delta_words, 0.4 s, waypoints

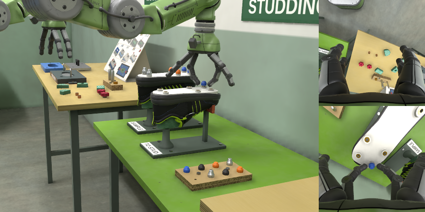R 132 200 1098, -1 100 0, -88 -1 47, 126, tips 18 -98 131, 18 104 128, -18 20 146, -18 -20 147. L -392 153 1400, 0 100 0, -69 0 72, 126, tips 18 74 147, 18 -74 147, -18 -74 147, -18 74 147. Base. Camera 1159, 0 24 97, 100 -2 0

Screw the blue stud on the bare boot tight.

R right 16 up 1 ccw 54t500500500i500500500m500500500r500500500 L right 0
